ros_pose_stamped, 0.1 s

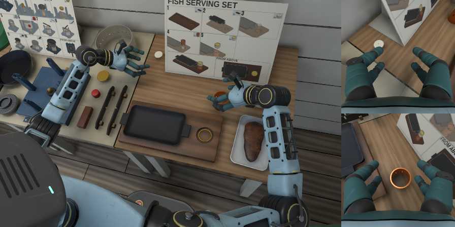R 553 -228 101, 32 69 -65, 90 -43 -1, 74, tips 19 -46 131, 19 45 131, -19 45 131, -19 -45 131. L 640 108 88, 45 -63 -63, -81 -58 0, 57, tips 19 36 131, 19 -37 131, -19 -38 131, -19 37 131. Base. Camera 102 -285 872, 39 24 -89, 27 -95 -14
right_pose: {position: {x: 0.5528, y: -0.2285, z: 0.1009}, orientation: {x: -0.768, y: -0.483, z: -0.353, w: 0.229}}
right_gripper: {position: 0.0744}
right_thumb: {thumb_x: 0.0186, thumb_y: -0.0456, thumb_z: 0.1313}
right_index: {index_x: 0.0186, index_y: 0.0451, index_z: 0.1310}
right_middle: {middle_x: -0.0186, middle_y: 0.0450, middle_z: 0.1313}
right_ring: {ring_x: -0.0186, ring_y: -0.0446, ring_z: 0.1310}
left_pose: {position: {x: 0.6400, y: 0.1077, z: 0.0881}, orientation: {x: 0.803, y: -0.414, z: 0.383, w: 0.195}}
left_gripper: {position: 0.0566}
left_thumb: {thumb_x: 0.0186, thumb_y: 0.0360, thumb_z: 0.1311}
left_index: {index_x: 0.0186, index_y: -0.0368, index_z: 0.1312}
left_middle: {middle_x: -0.0186, middle_y: -0.0382, middle_z: 0.1313}
left_ring: {ring_x: -0.0186, ring_y: 0.0373, ring_z: 0.1311}
base: {forward: 0.0000, left: 0.0000, turn_left: 0.000}

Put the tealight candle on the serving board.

right_pose: {position: {x: 0.5567, y: -0.2318, z: 0.1005}, orientation: {x: -0.770, y: -0.476, z: -0.358, w: 0.227}}
right_gripper: {position: 0.0752}
right_thumb: {thumb_x: 0.0186, thumb_y: -0.0461, thumb_z: 0.1313}
right_index: {index_x: 0.0186, index_y: 0.0455, index_z: 0.1310}
right_middle: {middle_x: -0.0186, middle_y: 0.0454, middle_z: 0.1312}
right_ring: {ring_x: -0.0186, ring_y: -0.0451, ring_z: 0.1309}
left_pose: {position: {x: 0.7056, y: 0.0951, z: 0.0744}, orientation: {x: 0.831, y: -0.330, z: 0.417, w: 0.162}}
left_gripper: {position: 0.0483}
left_thumb: {thumb_x: 0.0186, thumb_y: 0.0311, thumb_z: 0.1306}
left_index: {index_x: 0.0186, index_y: -0.0293, index_z: 0.1307}
left_middle: {middle_x: -0.0186, middle_y: -0.0296, middle_z: 0.1308}
left_ring: {ring_x: -0.0186, ring_y: 0.0293, ring_z: 0.1306}
base: {forward: 0.0000, left: 0.0001, turn_left: 0.000}
